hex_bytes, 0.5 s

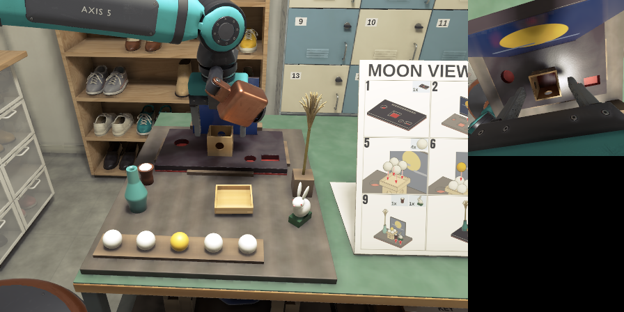R -28 354 671, 1 99 13, 100 0 -5, 84. Camera 433, 0 53 85, 100 0 0

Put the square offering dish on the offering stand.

39D9006AE81B8047A03D9
